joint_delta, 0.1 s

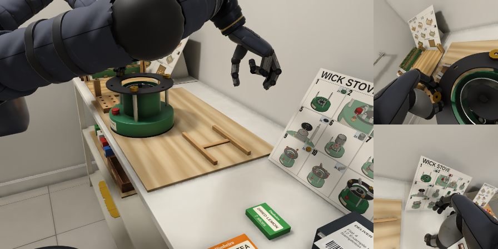R joints 117 50 -106 93 71 -87 80, 610 -330 261, 0 1 -100, 77 -64 0, 56, tips 15 11 124, 24 82 125, 6 82 126, -10 40 66, -21 39 60. L joints 120 33 -113 125 82 -99 138, 453 167 186, 2 0 -100, -62 -78 -1, 17, tips 15 -30 124, 24 -61 125, 7 -64 125, -10 -43 56, -22 -42 51. Torso joints 631. Base. Camera 103 -832 479, 49 76 -43, 85 -53 2

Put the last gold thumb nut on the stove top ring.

R500500500500500499501500t500500500i500500500m500500500l500500500 L502518500519474519456485t501487496i499507498m499507497r500501500l500500500 B500500500
